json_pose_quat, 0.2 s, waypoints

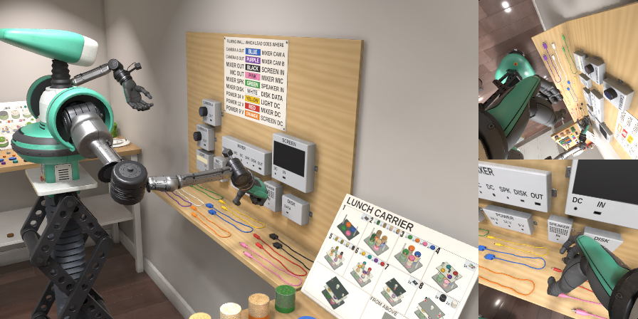R 502 -393 145, 2 52 -85, 100 -3 1, 38, tips 16 10 117, 16 80 113, 6 44 75, -10 40 66, -21 39 60. L 406 253 408, 35 -91 -21, -10 -25 96, 20, tips 15 -29 124, 21 -64 125, 4 -65 125, -12 -65 122, -28 -67 109. Base. Camera -314 -1697 737, 49 82 -28, 86 -51 1
{"right": {"position": [0.502, -0.393, 0.145], "rotation": [0.185, -0.689, -0.673, -0.196], "gripper": 0.038, "thumb": [0.016, 0.010, 0.117], "index": [0.016, 0.080, 0.113], "middle": [0.006, 0.044, 0.075], "ring": [-0.010, 0.040, 0.066], "little": [-0.021, 0.039, 0.060]}, "left": {"position": [0.406, 0.253, 0.408], "rotation": [0.606, 0.773, 0.072, 0.172], "gripper": 0.020, "thumb": [0.015, -0.029, 0.124], "index": [0.021, -0.064, 0.125], "middle": [0.004, -0.065, 0.125], "ring": [-0.012, -0.065, 0.122], "little": [-0.028, -0.067, 0.109]}, "base": [0.000, 0.000, 0.000]}

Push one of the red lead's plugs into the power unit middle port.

{"right": {"position": [0.512, -0.392, 0.096], "rotation": [0.182, -0.690, -0.672, -0.197], "gripper": 0.025, "thumb": [0.016, 0.020, 0.106], "index": [0.017, 0.071, 0.108]}, "left": {"rotation": [0.606, 0.773, 0.073, 0.172]}}
